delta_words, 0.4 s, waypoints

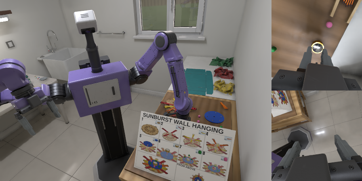R -380 385 449, 26 95 -16, -52 0 -85, 94. L 201 722 666, -2 100 -4, -31 -5 -95, 28. Base. Camera 791, -5 52 85, 100 9 0

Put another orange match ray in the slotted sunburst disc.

R right 0 tipaway 0 L right 80 down 14 near 81 tipnear 1 cw 6 B500500500
